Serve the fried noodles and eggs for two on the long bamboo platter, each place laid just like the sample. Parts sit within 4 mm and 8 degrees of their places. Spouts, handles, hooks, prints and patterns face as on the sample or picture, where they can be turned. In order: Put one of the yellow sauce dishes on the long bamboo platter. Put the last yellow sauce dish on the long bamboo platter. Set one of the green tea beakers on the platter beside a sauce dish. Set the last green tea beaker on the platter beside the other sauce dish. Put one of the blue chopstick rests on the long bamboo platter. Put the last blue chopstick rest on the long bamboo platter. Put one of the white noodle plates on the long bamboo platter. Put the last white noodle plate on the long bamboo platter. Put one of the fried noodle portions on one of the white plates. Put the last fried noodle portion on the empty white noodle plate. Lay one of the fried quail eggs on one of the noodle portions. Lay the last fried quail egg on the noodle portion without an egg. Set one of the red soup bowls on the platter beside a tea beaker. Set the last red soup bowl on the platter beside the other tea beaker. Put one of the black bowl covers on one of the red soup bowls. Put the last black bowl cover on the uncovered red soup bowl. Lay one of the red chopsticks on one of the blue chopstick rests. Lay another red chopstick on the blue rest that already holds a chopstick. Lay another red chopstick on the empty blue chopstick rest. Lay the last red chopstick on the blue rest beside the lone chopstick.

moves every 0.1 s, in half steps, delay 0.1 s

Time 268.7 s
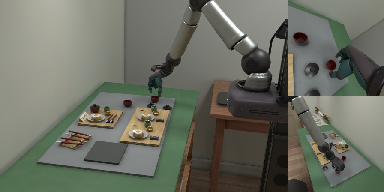C520 R520659694500600500439500580035t515512624i515581625m506544574r490540566l478539560e562532634

R503540496
R502536498500500502500
R502522498
hold
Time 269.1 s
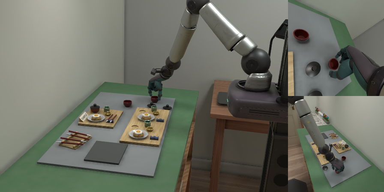C520 R520665694500600500439500580035t515512624i515581625m506544574r490540566l478539560e559537635

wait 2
R502500500
hold
Rt500506500i500495500
hold
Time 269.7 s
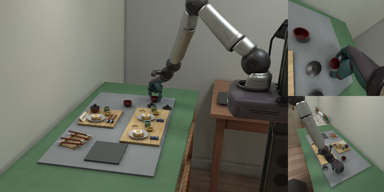C520 R520665694500600500440500580035t515512624i515581625m506544574r490540566l478539560e559537636

Rt500505500i500495500
Rt500504500i500496500
Rt500504500i500495500
Rt500499500i500500501
Rt500504499i500496499r500500499l501500499
